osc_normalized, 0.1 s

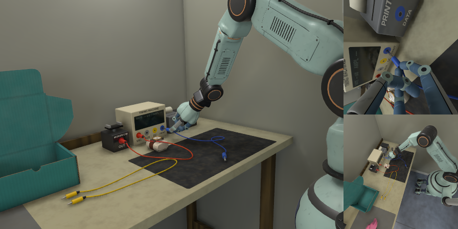R 666 -127 46, 67 19 -72, -74 10 -67, 14, tips 0 28 101, 10 0 145, -7 -2 144. Base. Camera -155 630 391, 71 -66 -24, -69 -73 -5

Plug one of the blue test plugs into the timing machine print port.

[0.012, -0.003, 0.000, 0.000, 0.000, 0.000, 1.00, 0.000, 0.000, 0.000, 0.000, 0.000, 0.000, 0.000, 0.000, 0.000, 0.000, 0.000, 0.000]
